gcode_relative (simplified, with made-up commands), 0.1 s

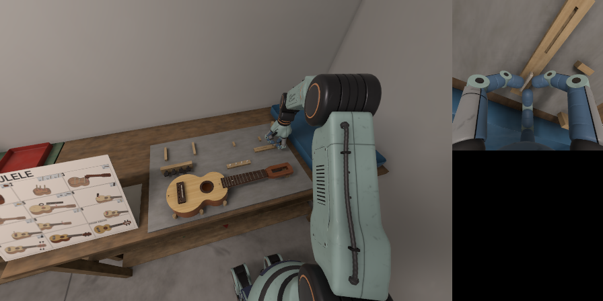R 536 -207 28, 1 0 -100, 100 1 1, 15, tips 0 -15 133, 14 8 133, -13 8 132. Base. Camera 47 190 667, 62 -16 -77, -26 -97 0

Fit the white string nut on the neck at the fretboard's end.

G91 G1 X0.0 Y0.0 Z0.0 A0.0 B0.0 C0.0 S12.6
M100 (thumb) 0.0 2.5 0.0
M100 (index) -1.7 -1.7 0.3
M100 (middle) 2.0 -0.5 -0.5
